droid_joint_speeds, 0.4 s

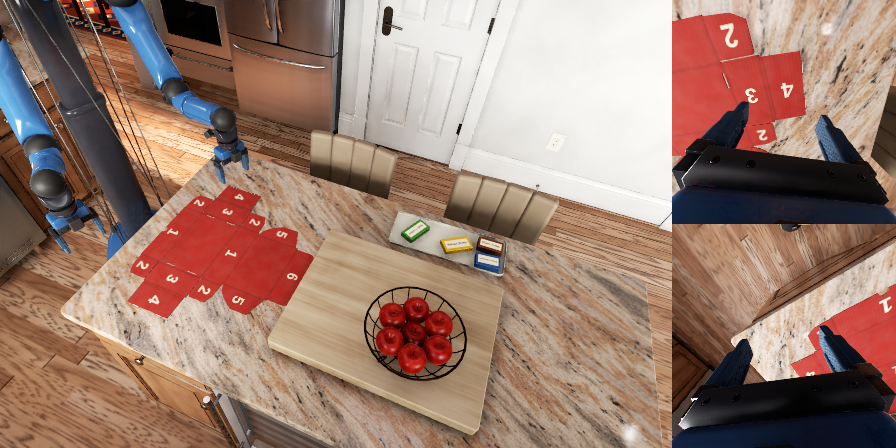R joints 12 28 85 0 -114 -12, 578 -323 152, 0 0 -100, 0 100 0, 94. L joints -3 36 70 0 -105 3, 635 184 133, 0 0 -100, 0 100 0, 94. Torso joints 830. Base. Camera 1634 -415 1123, -43 51 -75, 73 68 4

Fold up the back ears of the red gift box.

[0.00, 0.00, 0.01, 0.00, -0.01, 0.00, 0.00, 0.00, 0.00, 0.01, 0.00, 0.00, 0.00, 0.00, 0.000, 0.085, -0.132, 0.177]
